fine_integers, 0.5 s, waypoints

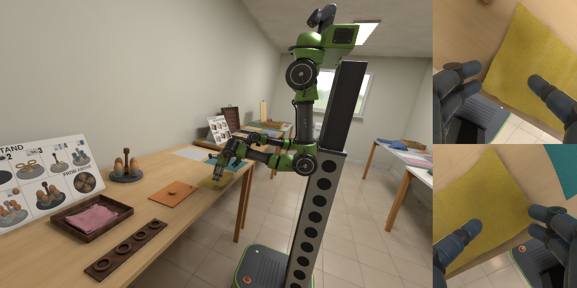R 419 -53 900, 34 0 -94, -47 -87 -17, 48, tips 0 -33 145, 12 32 147, -12 32 147. L 431 171 899, 28 -1 -96, 48 -86 15, 48, tips 0 33 146, 12 -32 147, -12 -32 147. Base. Camera 26 1184 1381, 37 -89 -26, -91 -41 11
41944,-5257,90010,-29071,7714,-5166,4796,0,-3302,14543,1151,3211,14652,-1152,3196,14658,43120,17126,89908,29240,7883,4197,4824,0,3337,14557,1152,-3196,14658,-1151,-3198,14664,0,0,0

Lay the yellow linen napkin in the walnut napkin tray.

42246,-4626,90332,-29304,7351,-4815,4944,0,-3343,14546,1151,3300,14653,-1151,3344,14659,43664,16309,90231,29624,7200,3631,4981,0,3387,14560,1151,-3330,14660,-1152,-3251,14664,-3,-10,-1
